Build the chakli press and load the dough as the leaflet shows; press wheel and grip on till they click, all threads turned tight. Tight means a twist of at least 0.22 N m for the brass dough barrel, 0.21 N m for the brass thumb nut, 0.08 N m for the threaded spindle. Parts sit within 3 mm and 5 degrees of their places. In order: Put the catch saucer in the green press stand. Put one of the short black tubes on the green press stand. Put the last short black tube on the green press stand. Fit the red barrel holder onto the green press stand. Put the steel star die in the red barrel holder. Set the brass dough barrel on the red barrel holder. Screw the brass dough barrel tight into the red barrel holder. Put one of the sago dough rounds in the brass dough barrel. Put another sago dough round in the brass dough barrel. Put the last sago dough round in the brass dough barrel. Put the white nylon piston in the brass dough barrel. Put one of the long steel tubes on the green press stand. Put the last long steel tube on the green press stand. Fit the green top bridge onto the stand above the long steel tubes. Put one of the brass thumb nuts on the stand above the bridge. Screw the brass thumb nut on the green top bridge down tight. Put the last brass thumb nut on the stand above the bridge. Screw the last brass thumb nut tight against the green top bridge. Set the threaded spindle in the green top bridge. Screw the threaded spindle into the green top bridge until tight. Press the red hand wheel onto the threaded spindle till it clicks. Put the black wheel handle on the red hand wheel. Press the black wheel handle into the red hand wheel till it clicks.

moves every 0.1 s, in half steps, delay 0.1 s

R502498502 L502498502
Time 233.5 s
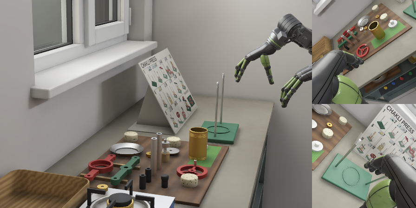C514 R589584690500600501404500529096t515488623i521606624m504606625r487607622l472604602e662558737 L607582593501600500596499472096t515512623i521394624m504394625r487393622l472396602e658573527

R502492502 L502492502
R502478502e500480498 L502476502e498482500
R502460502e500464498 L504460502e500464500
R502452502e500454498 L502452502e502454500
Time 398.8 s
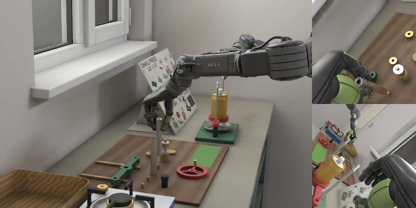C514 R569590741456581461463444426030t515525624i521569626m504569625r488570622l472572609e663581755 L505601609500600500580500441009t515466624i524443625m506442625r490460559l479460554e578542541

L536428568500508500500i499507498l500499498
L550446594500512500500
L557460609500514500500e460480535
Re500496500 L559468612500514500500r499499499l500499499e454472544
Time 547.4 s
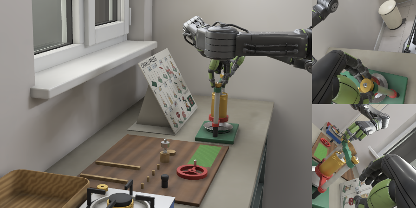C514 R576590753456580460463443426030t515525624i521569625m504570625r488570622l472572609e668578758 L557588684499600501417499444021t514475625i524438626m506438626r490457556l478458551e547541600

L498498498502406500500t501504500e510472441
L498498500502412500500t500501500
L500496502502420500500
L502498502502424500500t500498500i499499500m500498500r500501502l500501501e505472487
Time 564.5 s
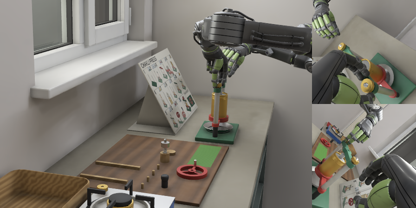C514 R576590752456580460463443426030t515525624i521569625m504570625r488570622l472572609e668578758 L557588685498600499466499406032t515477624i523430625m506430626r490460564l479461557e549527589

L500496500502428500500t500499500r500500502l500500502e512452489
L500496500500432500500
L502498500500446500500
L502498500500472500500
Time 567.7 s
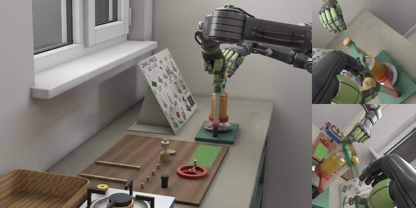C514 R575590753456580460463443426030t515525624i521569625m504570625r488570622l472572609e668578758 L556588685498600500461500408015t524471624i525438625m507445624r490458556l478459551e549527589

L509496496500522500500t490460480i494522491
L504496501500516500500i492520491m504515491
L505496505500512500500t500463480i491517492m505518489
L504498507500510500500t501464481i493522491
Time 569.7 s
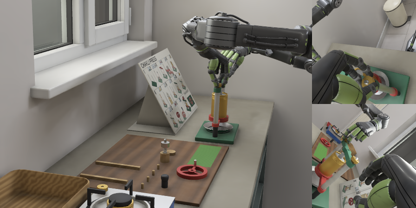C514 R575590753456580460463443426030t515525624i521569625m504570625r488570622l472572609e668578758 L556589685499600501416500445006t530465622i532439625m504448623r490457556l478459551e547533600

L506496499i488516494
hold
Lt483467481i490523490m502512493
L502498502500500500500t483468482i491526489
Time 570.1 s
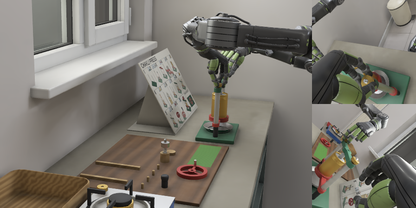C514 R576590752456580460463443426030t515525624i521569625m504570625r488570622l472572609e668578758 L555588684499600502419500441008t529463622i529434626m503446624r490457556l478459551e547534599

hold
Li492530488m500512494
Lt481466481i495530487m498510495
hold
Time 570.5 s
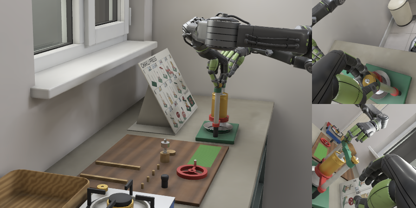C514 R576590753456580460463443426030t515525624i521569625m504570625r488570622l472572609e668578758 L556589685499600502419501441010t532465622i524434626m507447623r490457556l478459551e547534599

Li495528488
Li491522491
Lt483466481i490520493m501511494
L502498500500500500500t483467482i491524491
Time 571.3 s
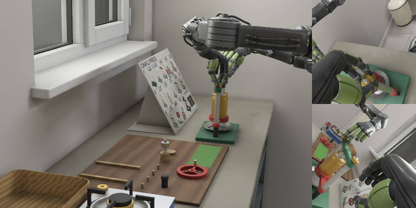C514 R576590752456580460463443426030t515525624i521569625m504570625r488570622l472572609e668578758 L555588684499600502419501441008t529463621i530434626m504445624r490457556l478459551e547534599

L504498501t493484494i494512497m500506497
L506496501498502502500t499500500i498499500m499500500
L506494501i498499500m499499500
hold
L506488501
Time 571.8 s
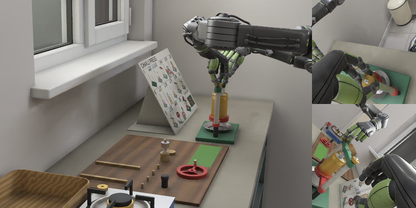C514 R576590752456580460463443426030t515525624i521569625m504570625r488570622l472572609e668578758 L556588685499600502419500441012t531465622i529432627m503446624r490457556l478459551e547534599

L506478499t484501502i494508499m503498501r500503509l501502508
L506470499r500503508l501502507
L506466499t487499501i496507499
L505476495t495498499i499506498r500500501
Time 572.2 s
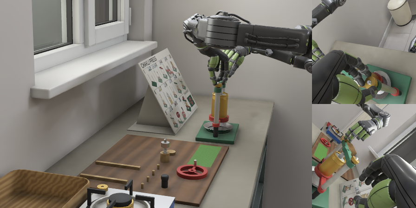C514 R576590752456580460463443426030t515525624i521569625m504570625r488570622l472572609e668578758 L556585685498600502419500441014t520468624i525435627m505443625r490460562l479461556e547532599

Lt499500500i500501499m500496500r500500502l500500502
hold
Lr500500502
Lt500502500i500498500m500497500
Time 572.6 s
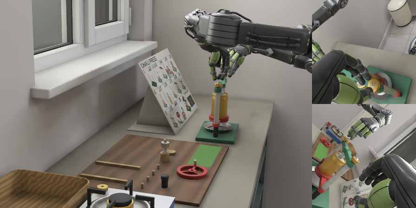C514 R576590752455580460463443426030t515525624i521569625m504570625r488570622l472572609e668578758 L556582685498600502419500441012t515467624i524440625m506441625r490460565l479461559e548531599

L502498500500502500500t500514500i500486500m500486500
hold
L502498500500504500500
hold
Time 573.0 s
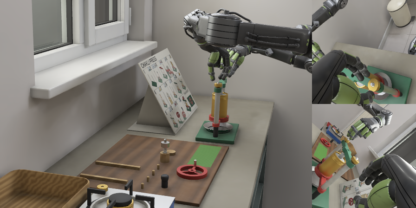C514 R576590752456580460464443426030t515525624i521569625m504570625r488570622l472572609e668578758 L556582685499600502419500442033t515477624i524429625m506429625r490460566l479461559e548532599

L502484500
L502466498500496500500
L493464487500484500500
L482480469500470500500e507486454
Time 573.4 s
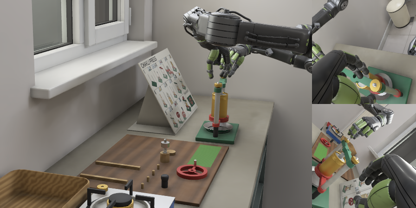C514 R576590753456580460463443426030t515525624i521569625m504570625r488570622l472572609e668578758 L556579685499600502418500442040t515481624i524426625m506426625r490460566l479461559e548530600

L468500453500456500500e510496431
L458514443502446500500e516502417
L455522438502440500500
L455526438500438500500
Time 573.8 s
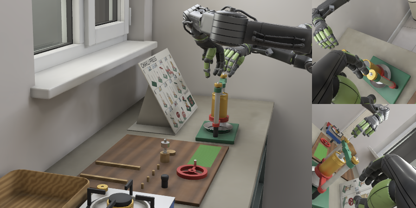C514 R576590752455580460464443426030t515525624i521569625m504570625r488570622l472572609e668578758 L549578676498600501440500420041t515481624i524426625m506426625r490460566l479461559e550529585

L455524438500438500500
L455524440502438500500
L455524440502440500500
L455524438500440498500
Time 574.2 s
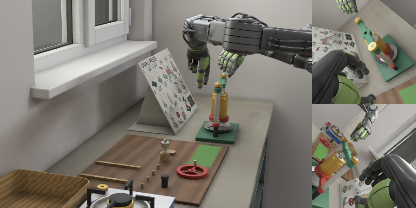C514 R576590752456580460463443426030t515525624i521569625m504570625r488570622l472572609e668578758 L539584663498600501482501402041t515481624i524426625m506426625r490460566l479461559e556532568

L455522440500438498500
L455524440500438500500
L455524440500438500500
L455524440500438500500
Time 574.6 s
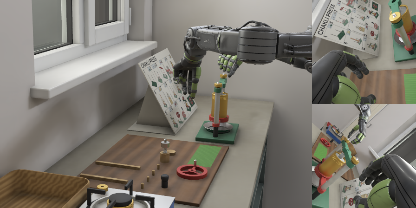C514 R576590752456580460463443426030t515525624i521569625m504570625r488570622l472572609e668578758 L527591648499600500533501406041t515481624i524426625m506426625r490460566l479461559e565537554

L455522440500438500500
L455524440500438500500
L455526440500440500500
L456530442500440500500
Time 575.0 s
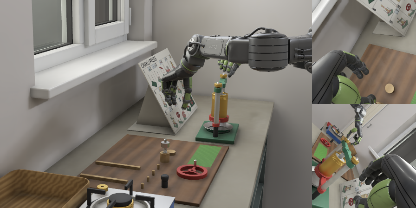C514 R576590752456580460463443426030t515525624i521569625m504570625r488570622l472572609e667578758 L519596636499600500568500427041t515481624i524426625m506426625r490460566l479461559e569539550

L461544449500446500500
L472560461500458500500
L483560477500474500500e488500511
L494550491500488500500e488498511
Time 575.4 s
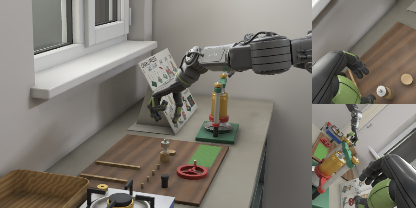C514 R576590752456580460463443426030t515525624i521569625m504570625r488570622l472572609e667578758 L510606625500600500591500458041t515481624i524426625m506426625r490460566l479461559e569540549

L500530498e491500508
L504512499e496502503
Le498500500
hold
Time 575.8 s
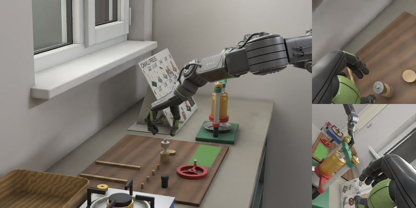C514 R576590752456580460463443426030t515525624i521569625m504570625r488570622l472572609e668578758 L509614624500600500593500463041t515481624i524426625m506426625r490460566l479461559e568540551

Lt500499500m500501500
L508490511500504500500t500496500i500504500m500504500
L520482527500512500500
L532470549500522500500t500500501i500500501m500499500
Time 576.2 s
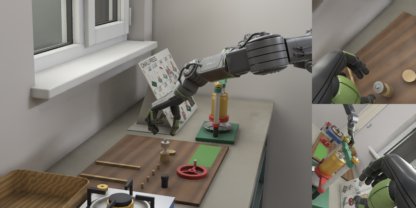C514 R576590752456580460463443426030t515525624i521569625m504570625r488570622l472572609e667578758 L510613625500600500592500461036t515479624i524427625m506428625r490460566l479461559e567540551

L544458567500528500500t500498500i500499500m500501500r500500499l500500499
Re498502500 L555448581500536502500t500501500m500500501r500500501l500500501e480484524
L562444594500542500500t500497500i500502500m500502500r500500499l500500499e473476536
L565440599500544500500t500498500i500502500r500500498
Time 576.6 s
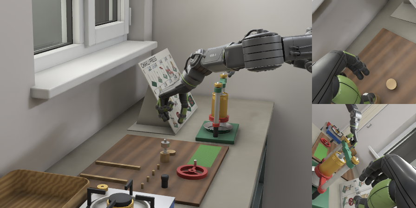C514 R576590752456580460463443426030t515525624i521569625m504570625r488570622l472572609e667578758 L518606638500600500583500444035t515478624i524427625m506429625r490460565l479461559e565538554

L567440599500544500500m500502499l500500498
L569440598500544500500t499500500i500501500m500501500r500500501l500500501
L569438600500544500500m500499500e466462566
L572440594500544500500t500501500m500499500r500500502
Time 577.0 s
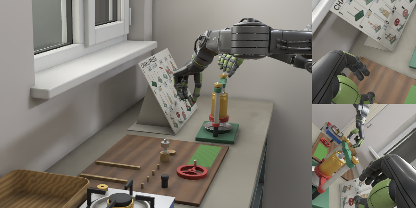C514 R576590752456580460463443426030t515525624i521569625m504570625r488570622l472572609e667578758 L532593659500600500560500420031t515476624i524429625m506430625r490460564l478461558e558533565

L579440586500544500500
L582448573500542500500
L579458559500536500500
L561482541502526500500e492480540
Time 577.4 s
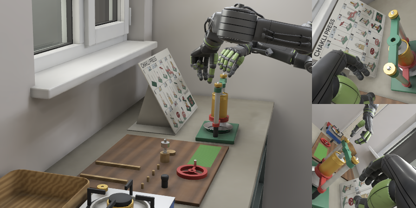C514 R576590752456580460463443426030t515525624i521569625m504570625r488570622l472572609e668578758 L548581678499600499531500405033t515477624i524430625m506429625r490460566l478461560e553525579

L535514522502514500500e493498526
L516524507500506498500e495508513
L504514499
L500502498502500500500
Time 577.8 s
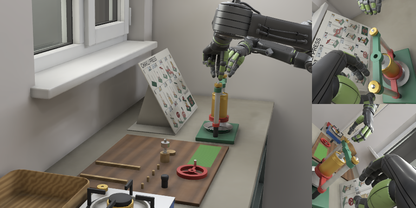C514 R576590752456580460463443426030t515525624i521569625m504570625r488570622l472572609e668579758 L557582684500600499518499402033t515477624i524430625m506429625r490460566l478461560e551524585

hold
Lt500499500
L502504500
L502514502
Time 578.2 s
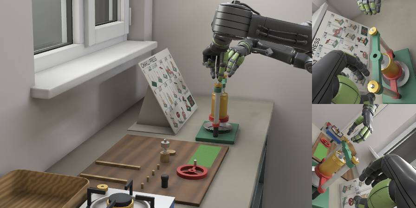C514 R576590752456580460463443426030t515525624i521569625m504570625r488570622l472572609e668578758 L557582684500600500518500402033t515477624i524430625m506429625r490460566l478461560e551524585

L502520502
L502518500
L502516500
L502514500
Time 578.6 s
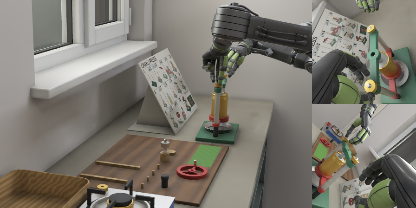C514 R576590752456580460463443426030t515525624i521569625m504570625r488570622l472572609e668578758 L557586685500600500518500402032t515476624i524430625m506429625r490460566l478461560e550526586

L502508500
L502502498
hold
hold
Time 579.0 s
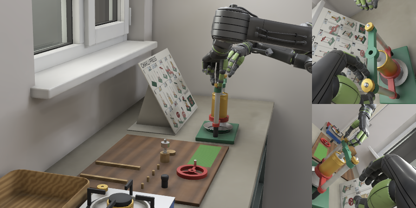C514 R576590752456580460463443426030t515525624i521569625m504570625r488570622l472572609e668578758 L557588685500600500518500402032t515476624i524430625m506429625r490460566l478461560e550527586

L502498500
hold
hold
L504498499
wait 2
L502498500i500501500m500501500
L502498502500498500500t500497500r500500499l501500499
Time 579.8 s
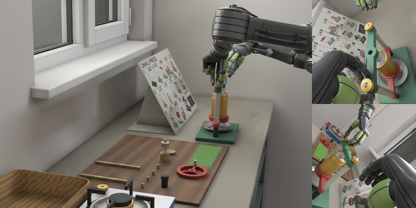C514 R576590752456580460463443426030t515525624i521569625m504570625r488570622l472572609e668578758 L557588685500600500518500402032t515476624i524430625m506429625r490460566l478461560e550527586

Lr500500498l501500498
L504496501500498500500t500499500r500500501l501500500
L504496501500496500500r500500501l500500501
L504498501500494500500
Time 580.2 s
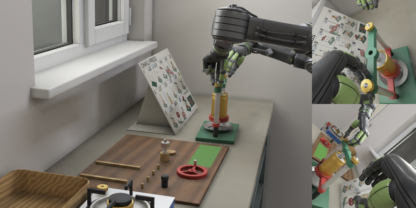C514 R576590752456580460463443426030t515525624i521569625m504570625r488570622l472572609e668578758 L557588685500600500519500402031t515476625i524431625m506430625r490460565l479461559e550527586

L504498501500494500500
hold
hold
hold
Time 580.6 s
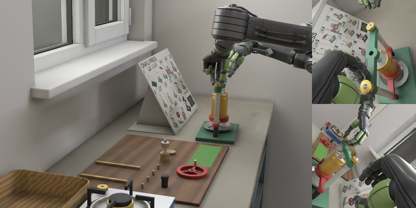C514 R576590752456580460463443426030t515525624i521569625m504570625r488570622l472572609e668578758 L557588685500600500523500403031t515477625i524431625m506430625r490460566l479461560e550527587

L500498498i500504500m500504500
L497498496500502500500
L497498496i500505500m500504500
L499498496500502500500i500505500m500504500
L500498498i500505500m500504500
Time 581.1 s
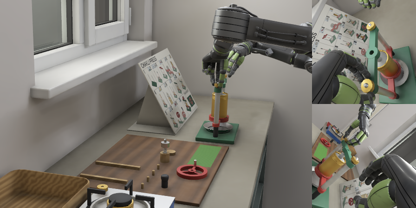C514 R576590752456580460463443426030t515525624i521569625m504570625r488570622l472572609e668578758 L557588685500600500522500402027t515477625i524435625m506435625r490460566l479461560e550527586

L500498500500502500500i500505500m500505500
L502498500500504500500i500500499m500505500
Li500499500m500505500
Lt500492499i499504499m500502499
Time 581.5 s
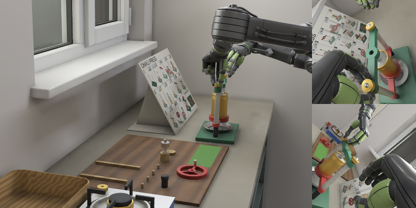C514 R576590752456580460463443426030t515525624i521569625m504570625r488570622l472572609e668578758 L557588685500600500520500402023t515477625i524438625m506439625r490460566l479461560e550527586

L502500498500502502500t502476493i498512496m500509495r500500498l500500498
Lt502474492i498513496m499510495r500500497l501500497
L502498498500504500500t503472490i498514495m499512494
L502498500500514500500t503471490i498515495m499513494r500500497l501499497
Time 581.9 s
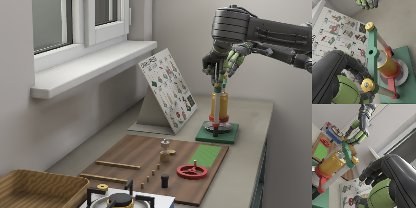C514 R576590752456580460463443426030t515525624i521569625m504570625r488570622l472572609e668578758 L557588685500600500518500402019t515473624i524439625m506440625r490460563l479461557e550527586

L502498500500522500500r500500497
L502498500500526500500l500500498
L504498499500528500500r500500497l500500498e499500504
L504498499500528500500t502468487i496518493m499513493l500500498
